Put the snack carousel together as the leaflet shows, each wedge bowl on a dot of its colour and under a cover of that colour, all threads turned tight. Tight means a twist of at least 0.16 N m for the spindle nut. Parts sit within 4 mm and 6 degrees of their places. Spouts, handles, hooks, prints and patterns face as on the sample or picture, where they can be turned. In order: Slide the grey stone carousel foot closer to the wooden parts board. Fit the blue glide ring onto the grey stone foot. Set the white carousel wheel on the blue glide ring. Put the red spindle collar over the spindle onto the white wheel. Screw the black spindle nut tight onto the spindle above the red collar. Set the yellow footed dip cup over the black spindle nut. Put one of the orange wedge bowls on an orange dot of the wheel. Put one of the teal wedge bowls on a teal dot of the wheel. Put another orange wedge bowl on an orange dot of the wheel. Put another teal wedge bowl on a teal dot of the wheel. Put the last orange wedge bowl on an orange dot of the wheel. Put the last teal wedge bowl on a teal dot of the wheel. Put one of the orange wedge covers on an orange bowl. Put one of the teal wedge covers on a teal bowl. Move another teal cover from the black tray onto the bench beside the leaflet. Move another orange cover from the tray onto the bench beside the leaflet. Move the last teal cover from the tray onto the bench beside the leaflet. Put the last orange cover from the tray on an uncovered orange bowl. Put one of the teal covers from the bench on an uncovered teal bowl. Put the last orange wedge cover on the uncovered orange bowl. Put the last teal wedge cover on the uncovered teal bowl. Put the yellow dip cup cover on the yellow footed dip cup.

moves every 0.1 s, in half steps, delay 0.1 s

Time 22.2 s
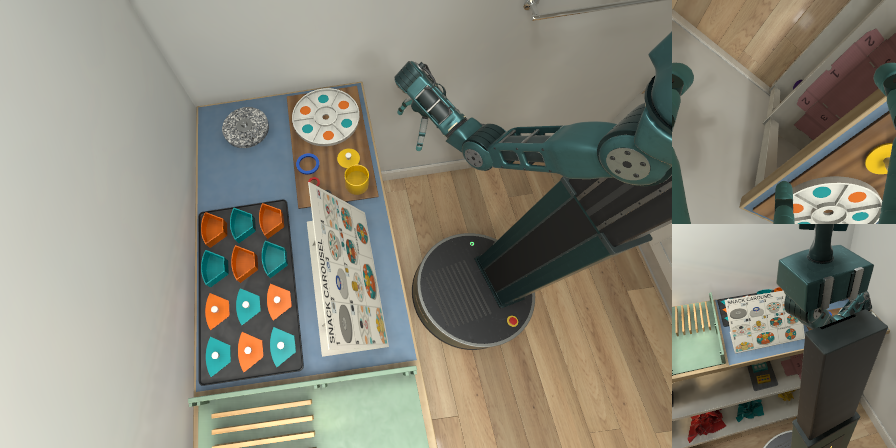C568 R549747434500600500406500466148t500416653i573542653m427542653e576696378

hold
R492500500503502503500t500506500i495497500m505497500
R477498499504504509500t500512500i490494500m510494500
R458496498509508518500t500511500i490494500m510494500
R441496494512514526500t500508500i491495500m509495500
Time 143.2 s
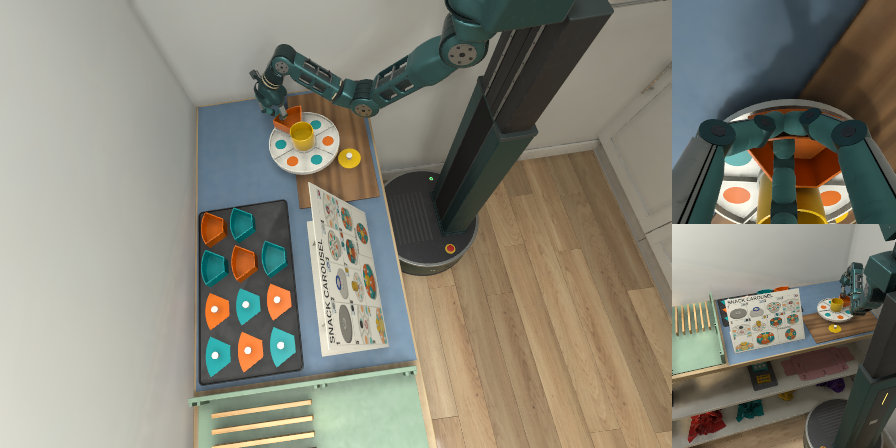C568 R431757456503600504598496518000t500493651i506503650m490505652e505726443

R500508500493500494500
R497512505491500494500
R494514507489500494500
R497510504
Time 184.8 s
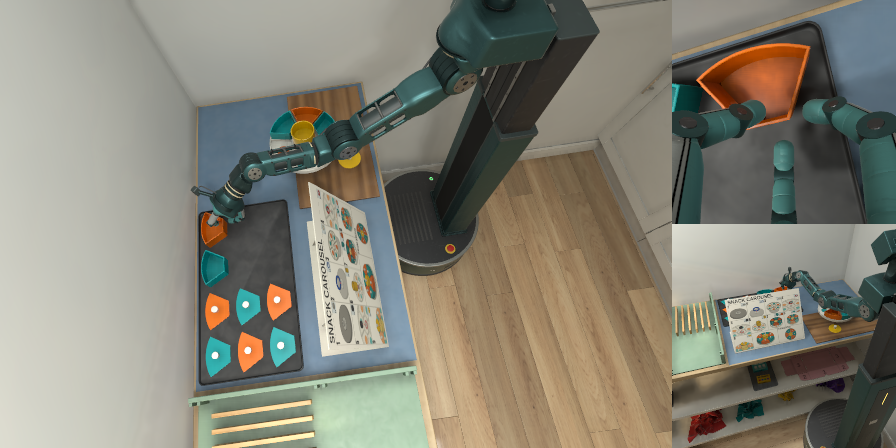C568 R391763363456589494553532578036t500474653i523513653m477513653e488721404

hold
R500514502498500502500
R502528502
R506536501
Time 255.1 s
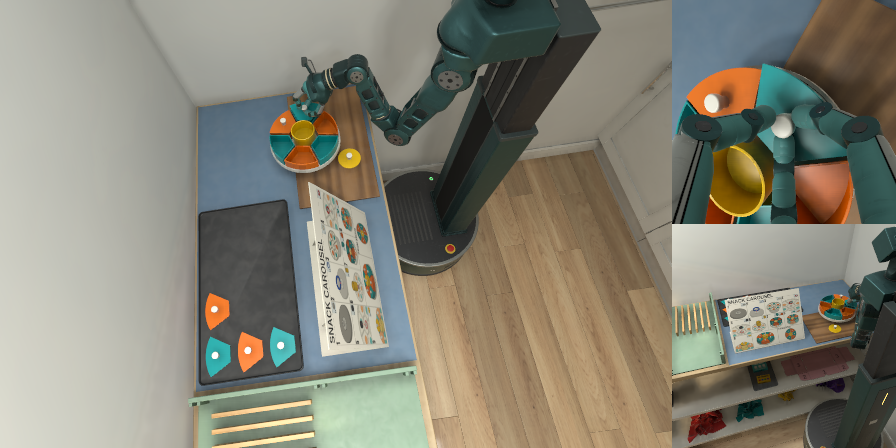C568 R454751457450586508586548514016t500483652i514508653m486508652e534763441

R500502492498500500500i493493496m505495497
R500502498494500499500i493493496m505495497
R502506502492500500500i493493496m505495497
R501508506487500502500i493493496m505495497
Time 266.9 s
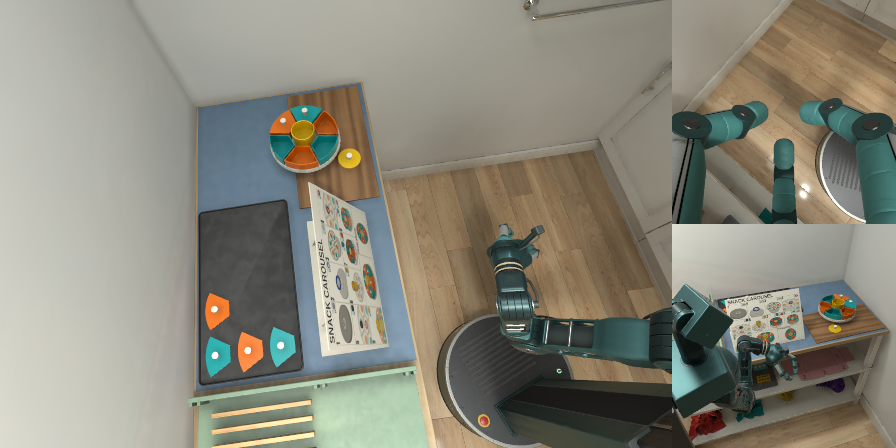C568 R596736329543572555537541417031t500476653i520512653m480512652e609760275

B500500579
R498500499 B500500583
R499500499500498500500 B500500585
B500500586
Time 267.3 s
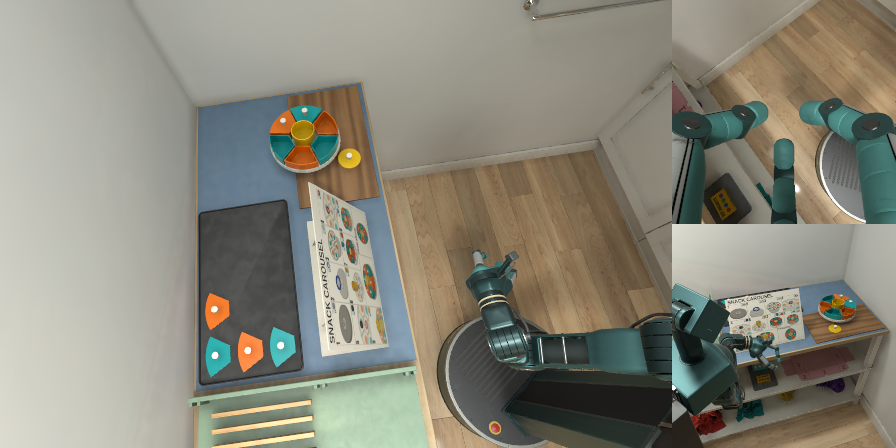C568 R579736313529572563556541428031t500476653i520512653m480512652e604760264

B500500588
B500500588
B500500588
B500500587
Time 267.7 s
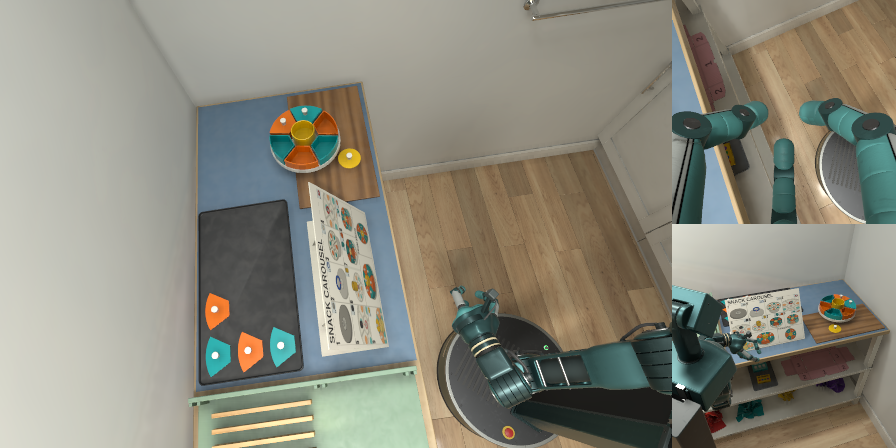C568 R564736292512572569573541445031t500476653i520512653m480512652e601760251

B500500586
B500500583
B500500581
B500500578
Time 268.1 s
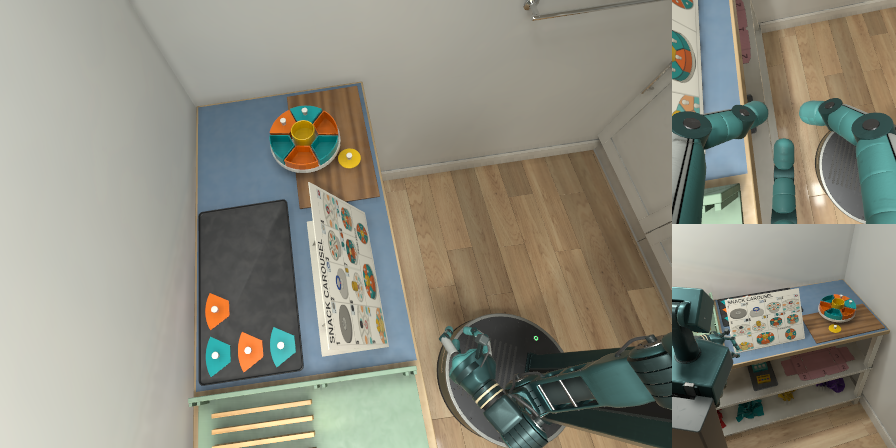C568 R556736269495572570584541464031t500476653i520512653m480512652e602760238

B500500574
B500500570
B500500565
B500500560
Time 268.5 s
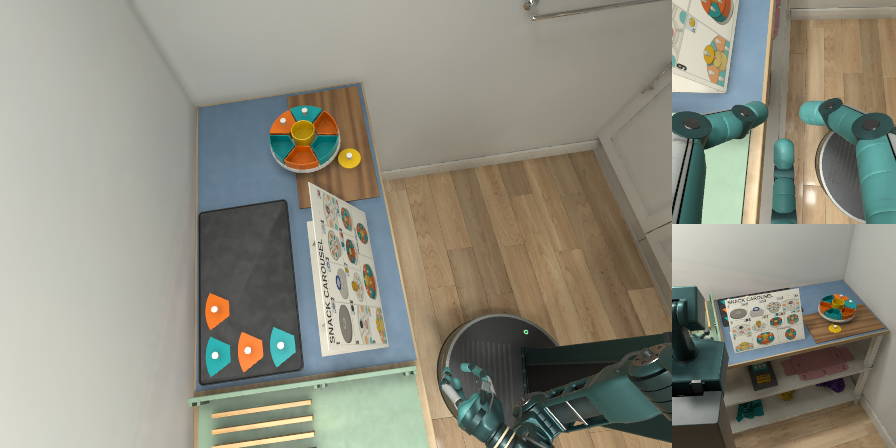C568 R553736247480572567590541483031t500476653i520512653m480512652e605760227

R500500502 B500500554
B500500548
B500500542
B500500536
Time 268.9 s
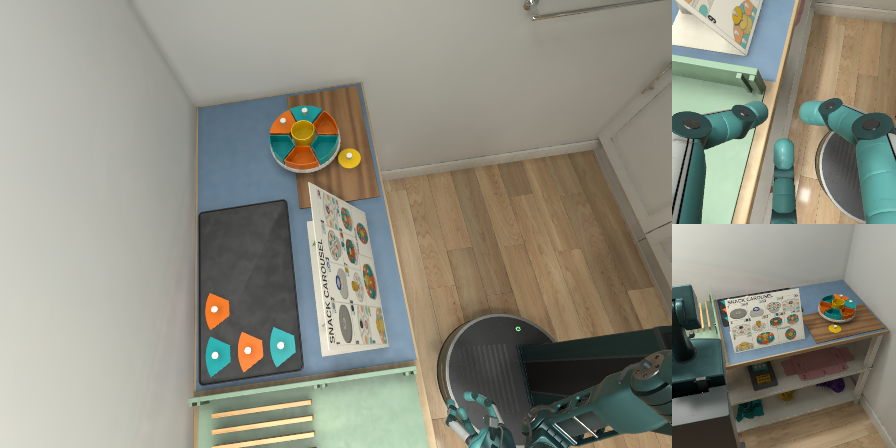C568 R555736232470572563591541497031t500476653i520512653m480512652e609760219

B500500528
R500500502500502500500 B500500521
B500500514
R500500502 B500500507
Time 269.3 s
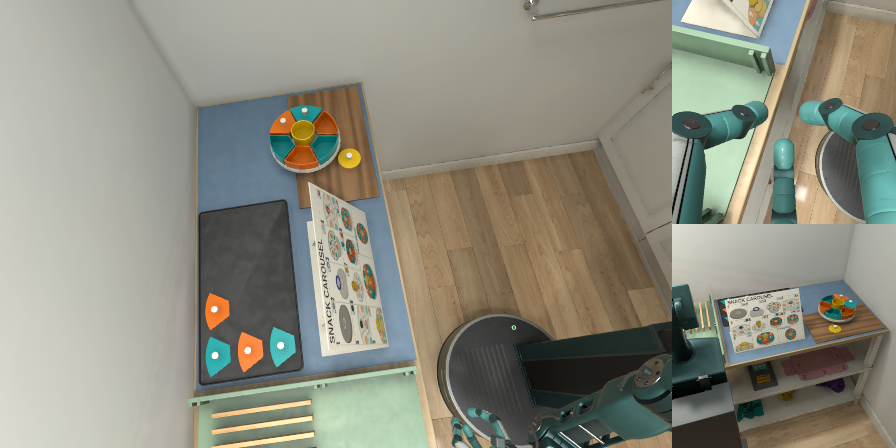C568 R556736225466572561591541503031t500476653i520512653m480512652e612760215

hold
hold
B502500500
B510500502
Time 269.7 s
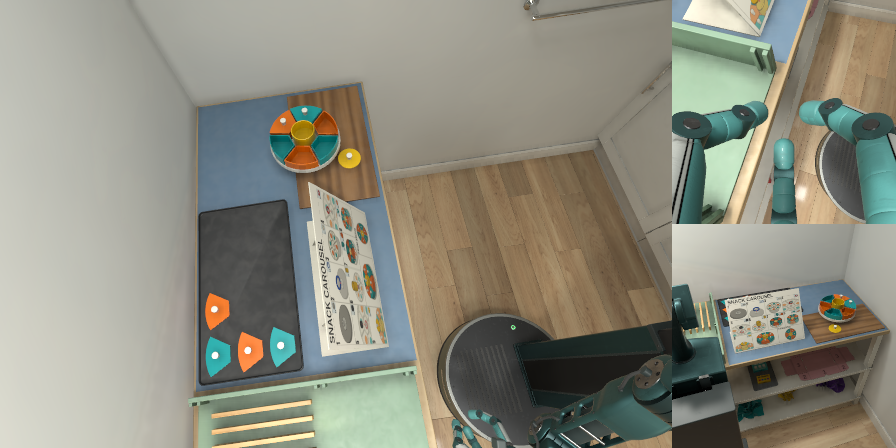C568 R556736224465572561591541504031t500476653i520512653m480512652e612760215

B525500505
B540500509
B552501512
B558501513
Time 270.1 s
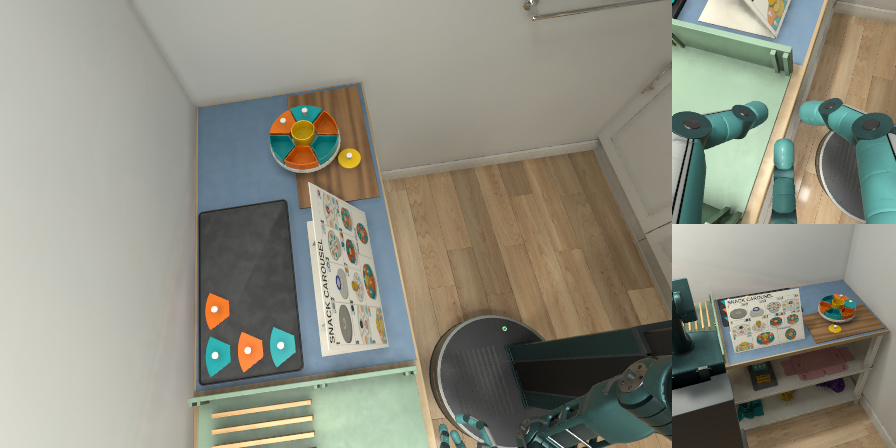C568 R546736221464571560591541505031t500476653i520512653m480512652e603760213

B561501512
B558501510
B550501510
B538500507
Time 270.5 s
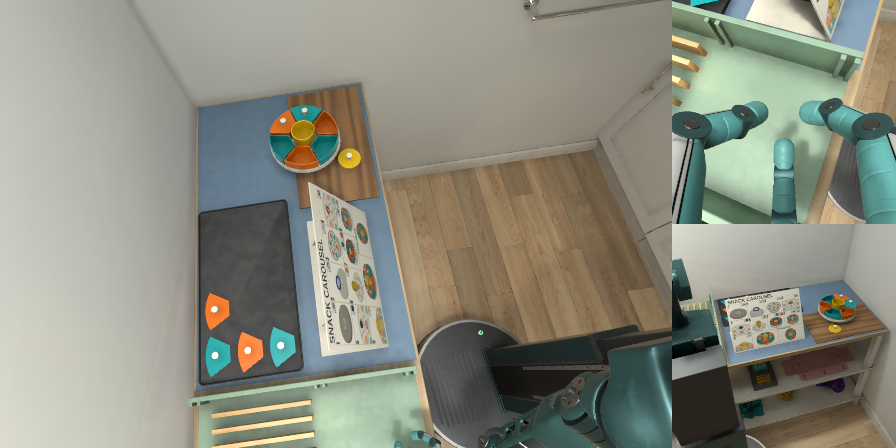C568 R521736212462572559591541509031t500476653i520512653m480512652e580760206

B524500504
hold
hold
hold
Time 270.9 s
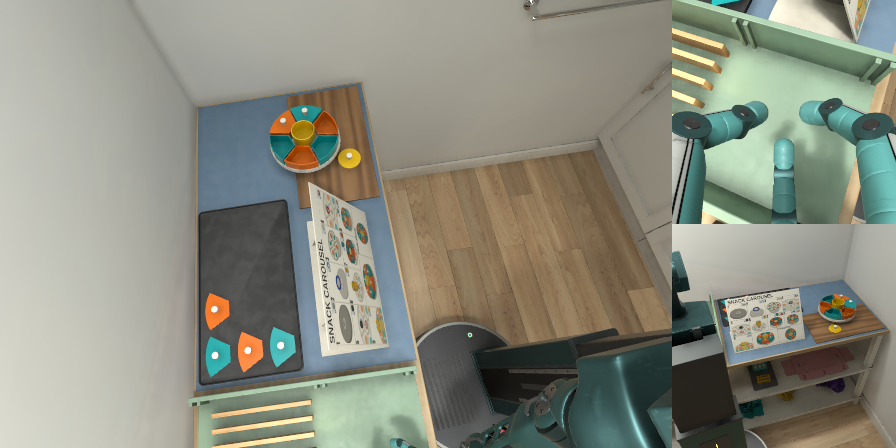C568 R513736209462572558591541510031t500476653i520512653m480512652e569760203

hold
hold
R483506510499500498500
R469508522497500497500
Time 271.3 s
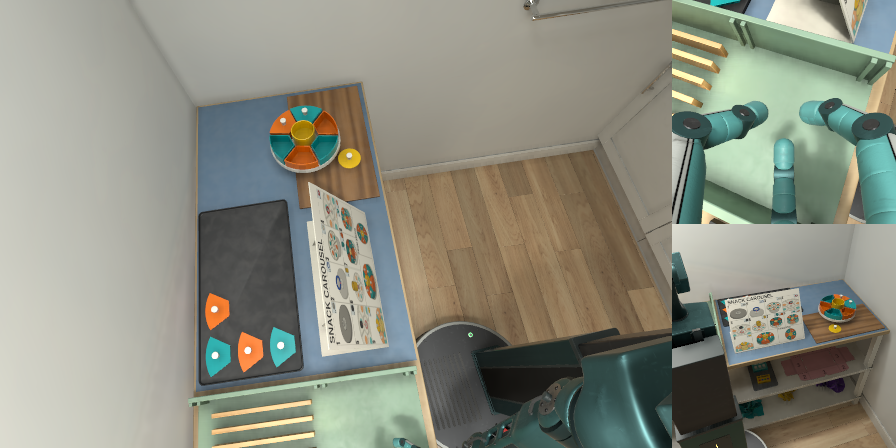C568 R514736209461572558591541510031t500476653i520512653m480512652e570760203

R448510544493500496500
R427514558489498495500
R413514567487498494500
R406514569485498494500
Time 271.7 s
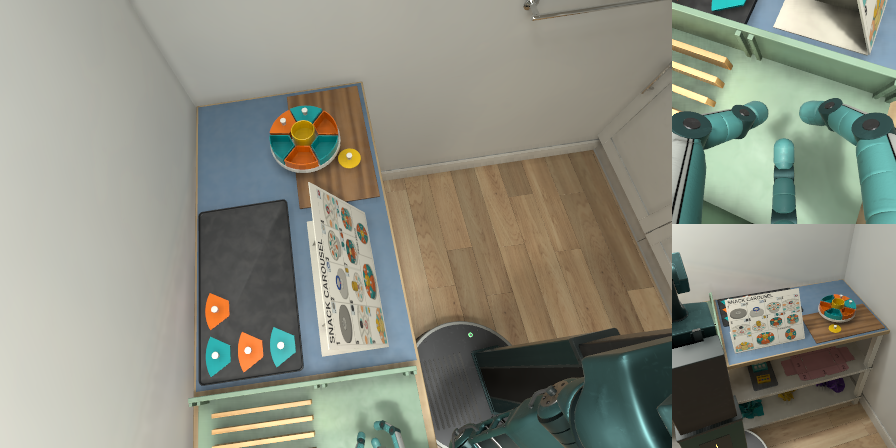C568 R502739219464576554592538508031t500476653i520512653m480512652e564760208

R405510571486496492500
R409508572484496491500
R411510572484498491500
R408512574486498490500
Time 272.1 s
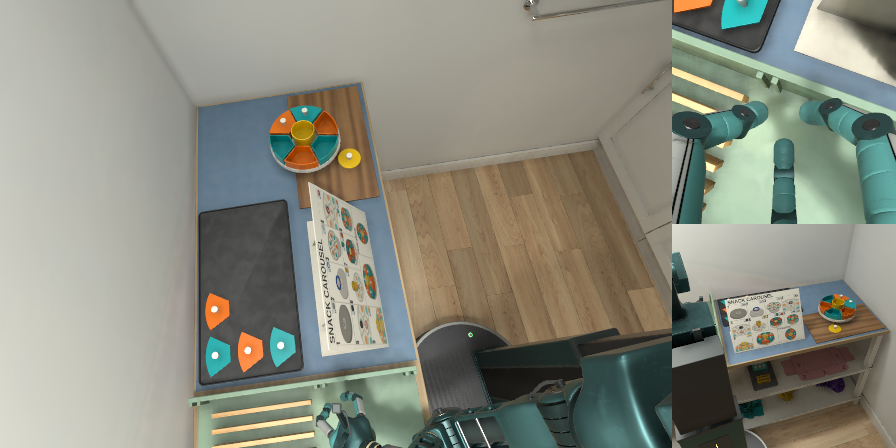C568 R482741233469584545595532505031t500476653i520512653m480512652e550756218

R408514574489498488500
R410516574489498488500
R413522573489498488500
R415532572489500488500
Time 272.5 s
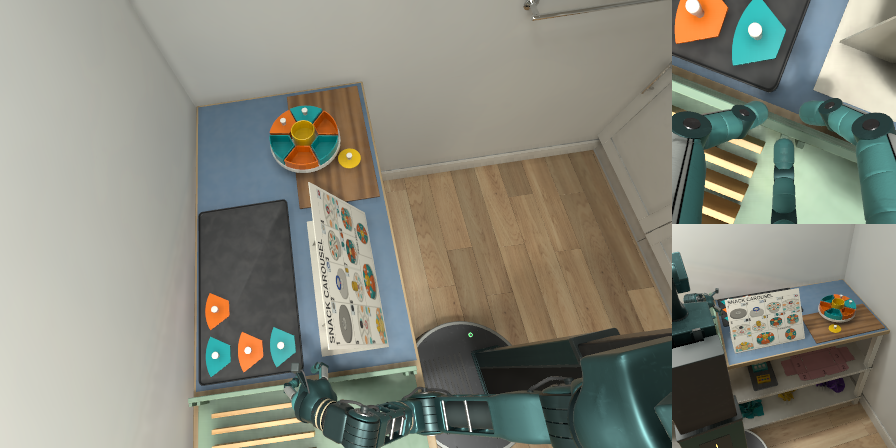C568 R464745248477590537597524503031t500476653i520512653m480512652e537749229

R417544566491500489500
R421556559493500490500
R433562545496500493500
R450562531497500495500
